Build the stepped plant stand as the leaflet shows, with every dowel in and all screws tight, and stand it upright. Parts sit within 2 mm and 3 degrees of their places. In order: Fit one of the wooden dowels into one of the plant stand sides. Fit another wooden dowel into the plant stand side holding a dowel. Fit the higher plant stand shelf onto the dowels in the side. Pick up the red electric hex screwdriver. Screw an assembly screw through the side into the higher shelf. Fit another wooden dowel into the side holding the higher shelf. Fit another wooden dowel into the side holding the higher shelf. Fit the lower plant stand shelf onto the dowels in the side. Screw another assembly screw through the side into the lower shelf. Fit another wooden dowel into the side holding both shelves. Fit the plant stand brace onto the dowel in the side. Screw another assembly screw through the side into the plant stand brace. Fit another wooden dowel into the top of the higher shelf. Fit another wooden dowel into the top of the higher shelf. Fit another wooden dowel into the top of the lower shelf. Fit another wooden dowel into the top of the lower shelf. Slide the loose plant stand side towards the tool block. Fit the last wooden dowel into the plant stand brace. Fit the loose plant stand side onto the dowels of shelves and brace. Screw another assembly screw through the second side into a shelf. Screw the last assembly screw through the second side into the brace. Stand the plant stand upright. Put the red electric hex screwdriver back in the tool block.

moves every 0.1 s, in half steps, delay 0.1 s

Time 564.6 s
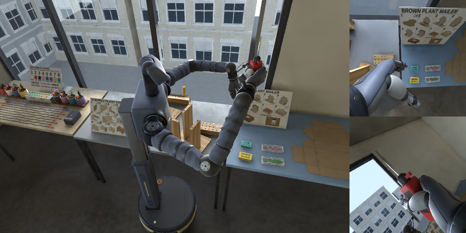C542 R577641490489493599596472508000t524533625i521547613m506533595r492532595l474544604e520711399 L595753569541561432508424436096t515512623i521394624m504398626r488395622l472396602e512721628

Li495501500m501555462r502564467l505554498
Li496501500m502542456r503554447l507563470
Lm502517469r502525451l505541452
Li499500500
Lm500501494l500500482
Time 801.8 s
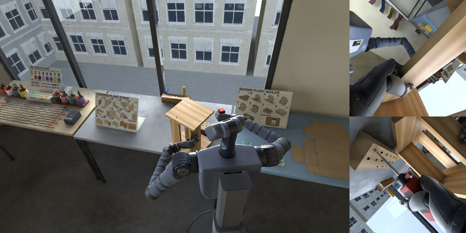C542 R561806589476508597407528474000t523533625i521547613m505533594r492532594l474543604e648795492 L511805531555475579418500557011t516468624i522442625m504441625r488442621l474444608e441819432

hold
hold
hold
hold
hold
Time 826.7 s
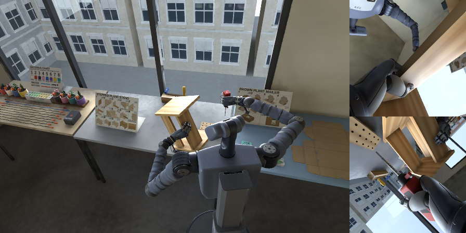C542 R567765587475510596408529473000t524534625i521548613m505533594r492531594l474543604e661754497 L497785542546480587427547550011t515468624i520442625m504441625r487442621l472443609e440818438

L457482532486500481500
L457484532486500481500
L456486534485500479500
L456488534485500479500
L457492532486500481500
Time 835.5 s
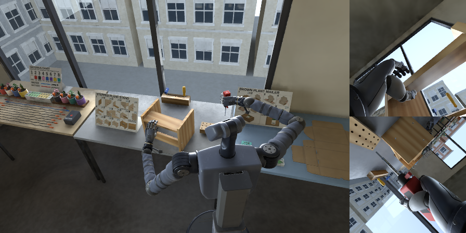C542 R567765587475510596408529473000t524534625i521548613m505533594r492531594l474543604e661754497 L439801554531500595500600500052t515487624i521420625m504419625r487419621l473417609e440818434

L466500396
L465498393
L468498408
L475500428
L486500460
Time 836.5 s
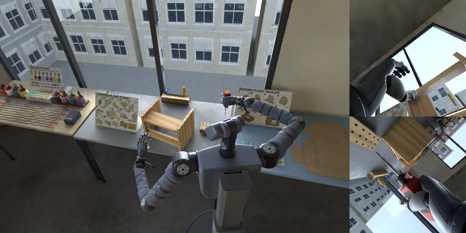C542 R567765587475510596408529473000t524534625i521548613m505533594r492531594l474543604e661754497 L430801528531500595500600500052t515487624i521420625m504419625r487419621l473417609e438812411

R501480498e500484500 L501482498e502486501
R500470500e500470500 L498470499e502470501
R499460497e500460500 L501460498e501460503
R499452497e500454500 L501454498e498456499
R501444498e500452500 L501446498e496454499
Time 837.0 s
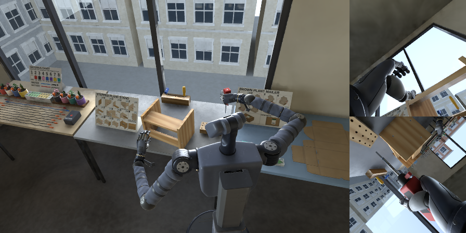C542 R567756587475510596408529473000t524534625i521547613m505533594r492531594l474543604e661746497 L430792528531500595500600500052t515487624i521420625m504419625r487419621l473417609e438804411

R500450500e500454500 L498452499e498456499
R500456500e500456500 L500458500e500458500
R498458499e500458500 L500460500e502460501
R501456498e500458500 L501456498e500458500
R499456497e500456500 L501456498e500458500
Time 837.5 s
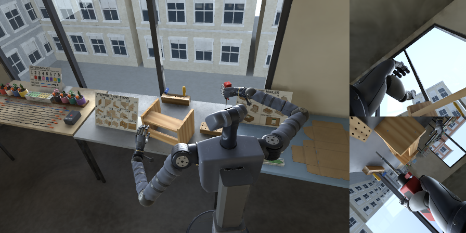C542 R567744587475510596408529473000t524534625i521548613m505533594r492531594l474543604e661735497 L430780528531500595500600500052t515487624i521420625m504419625r487419621l473417609e437793410

R501456498e500456500 L501456498e500458500
R499456497e500456500 L500458500e500458500
R500456500e500458500 L500458500e500458500
R500458500e500458500 L500460500e500458500
R501458498e500458500 L501458498e500458500
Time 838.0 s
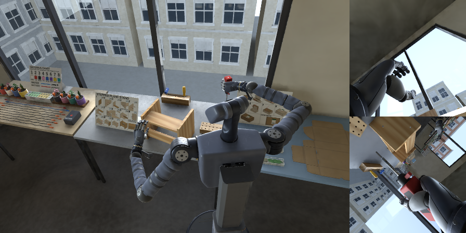C542 R567732587475510596408529473000t524534625i521547613m505533594r492531594l474543604e661723497 L430768528531500595500600500052t515487624i521420625m504419625r487419621l473417609e437781411

R501458498e500458500 L501458498e500458500
R499458497e500458500 L501458498e502460501
R499458497e500456500 L498460499e502460501
R499462497e500458500 L498462499e501460503
R500470500e500462500 L500472500e501462503
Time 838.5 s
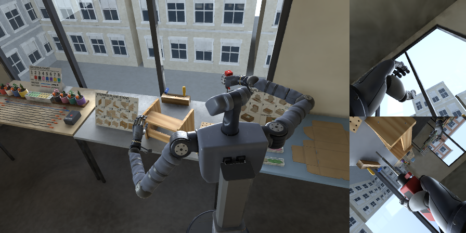C542 R567721587475510596408529473000t524534625i521547613m505533594r492531594l474543604e661712497 L430757528531500595500600500052t515487624i521420625m504419625r487419621l473417609e438770411

R500482500e500478500 L501484498e501476503
Re500492500 Le502492501
hold
hold
L500498500
B500500504
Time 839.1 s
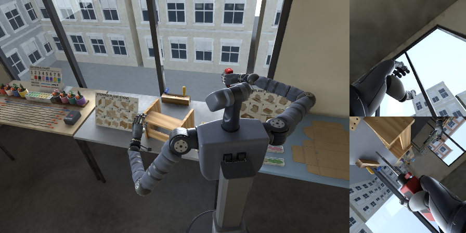C542 R567720587475510596408529473000t524534625i521547613m505533594r492531594l474543604e661709497 L430756528531500595500600500052t515487624i521420625m504419625r487419621l473417609e438767411

B500500511
B500500521
R496498498 L497500497 B500500529
B500500537
B500500545
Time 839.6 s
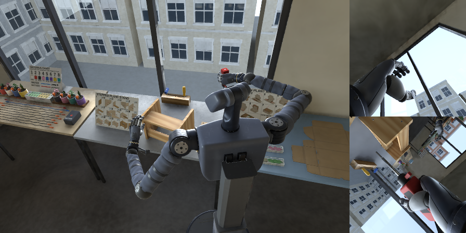C542 R555720588469510594410529467000t524534625i521547613m505533594r492531594l474543604e654709506 L423755519525500597500600500052t515487624i521420625m504419625r487419621l473417609e439767402

B500500553
L499498497 B500500559
R497498498 B500500564
B500500569
L500500497 B500500574
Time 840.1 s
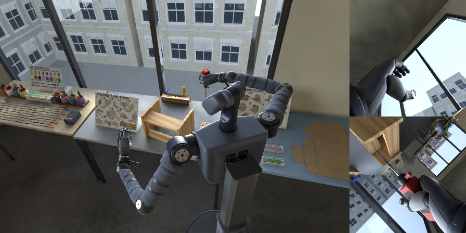C542 R519720586449510586419529449000t524534625i521547613m505533594r492531594l474543604e631709528 L404755491504500600500600500052t515487624i521420625m504419625r487419621l473417609e445767378

B500500578
L500500497 B500500581
B500500583
B500500583
B500500583
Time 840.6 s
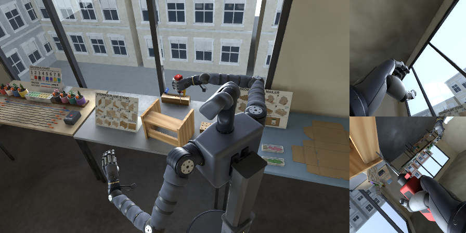C542 R470720571426510567438529427000t524534625i521547613m505533594r492531594l474543604e594709548 L389756445474500597500600500052t515487624i521420625m504419625r487419621l473417609e462767349

B500500582
B500500580
B500500577
B500500573
B500500568
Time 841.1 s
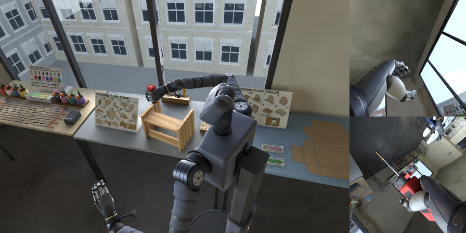C542 R428720541410510542462529412000t524534625i521547613m505533594r492531594l474543604e554709557 L388756397447500585500600500052t515487624i521420625m504419625r487419621l473417609e486767328

B500500563
B500500557
B500500550
R504498501 B500500542
L500498502 B500500535
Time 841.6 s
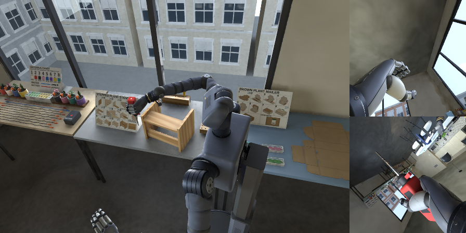C542 R405720513403510522482529406000t524534625i521547613m505533594r492531594l474543604e526709556 L397756364430500571500600500052t515487624i521420625m504419625r487419621l473417609e506767317

B500500526
R502498502 B500500518
R502498504 L500500504 B500500509
B502500501
B509500493
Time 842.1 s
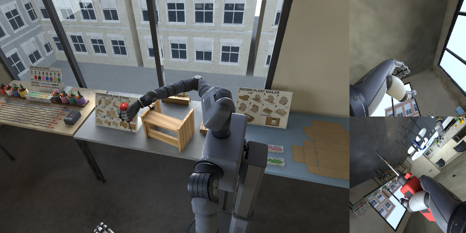C542 R398720502402510514489529405000t524534625i521547613m505533594r492531594l474543604e518709554 L401756353425500566500600500052t515487624i521420625m504419625r487419621l473417609e511767315

B517500486
R496502502 B526499479
L492502504 B534499473
B542499468
R498502504 L496500504 B549498463
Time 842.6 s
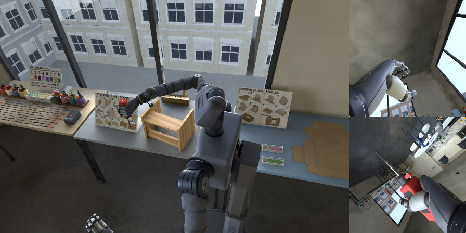C542 R393719517403510521482529406000t524534625i521547613m505533594r492531594l474543604e515709562 L385755368429500571500600500052t515487624i521420625m504419625r487419621l473417609e489767324

B555498457
L499500504500502500500 B560498455
B564497452
L498500502 B567497448
B569496447
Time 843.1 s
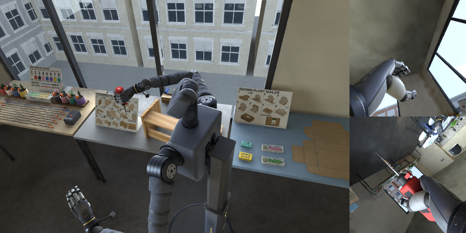C542 R383719555408510538466529410000t524534625i521547613m505533594r492531594l474543604e512709578 L349756410443500582500600500052t515487624i521420625m504419625r487419621l473417609e442767350

B571496447
R503498503500502500500 B571496447
B570497449
B567497449
B564497451
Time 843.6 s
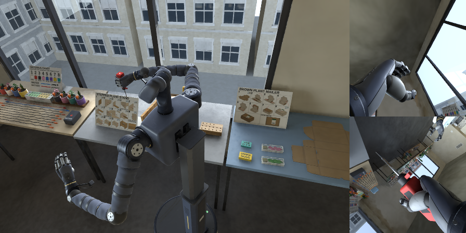C542 R379720601418510556449529419000t524534625i521547613m505533594r492531594l474543604e510709598 L317756465461500592500600500052t515487624i521420625m504419625r487419621l473417609e397767387

B559497454
B554498460
B548498465
B541498469
B534499474
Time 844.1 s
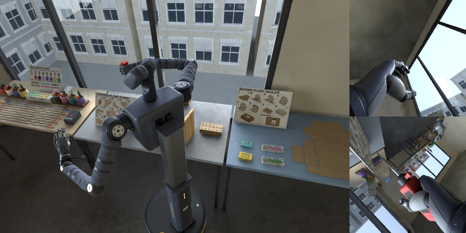C542 R382720635427510567437529427000t524534625i521547613m505533594r492531594l474543604e511709610 L301756510474500597500600500052t515487624i521420625m504419625r487419621l473417609e372767416

B526499482
R501494492 L503498490 B517499488
B508499494
hold
hold
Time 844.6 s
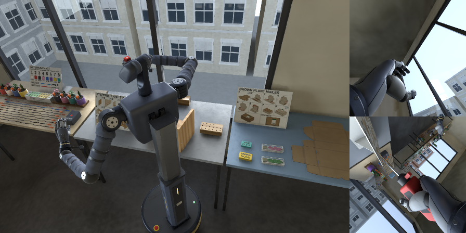C542 R385720649431510572433529431000t524534625i521547613m505533594r492531594l474543604e511709617 L296756529481500598500600500052t515487624i521420625m504419625r487419621l473417609e361767431

hold
hold
hold
hold
hold
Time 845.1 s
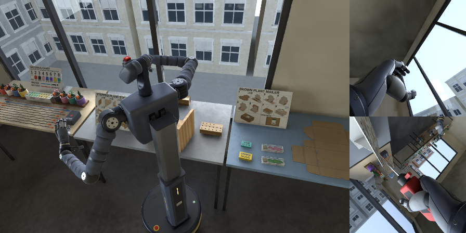C542 R385720649431510572433529432000t524534625i521547613m505533594r492531594l474543604e512709617 L296756529481500598500600500052t515487624i521420625m504419625r487419621l473417609e361767431

hold
hold
R528486516499510498500
R557476534499522498500
R579476545500528500500
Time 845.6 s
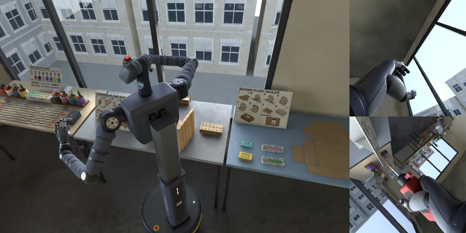C542 R389718651435510575430529435000t524534625i521547613m505533594r492531594l474543604e516709616 L296756529481500598500600500052t515487624i521420625m504419625r487419621l473417609e361767431

R587484546500530500500
R591494551500532500500
R588508550499534498500
R584524551499534498500
R581534551500532500500
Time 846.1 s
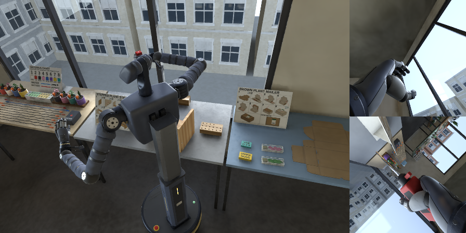C542 R411716664456510589415529456000t524534625i521548613m505533594r492531594l474543604e527711611 L297755529481500598500600500052t515487624i521420625m504419625r487419621l473417609e361767431

R580544546500530500500
R578552543500528500500
R573560541499528498500
R568566541499526498500
R564572539500526500500
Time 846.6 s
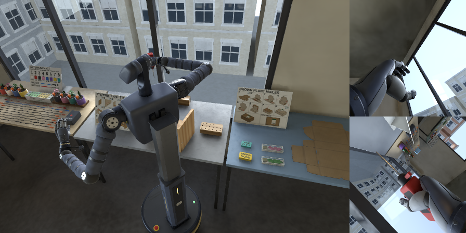C542 R433729677482510598406529480000t524534625i521548613m505533594r492531594l474543604e537716604 L297755529481500598500600500052t515487624i521420625m504419625r487419621l473417609e361767431

R563576537500524500500
R559578535500522500500
R557580534500522500500
R553584532499522498500
R553586532499520498500
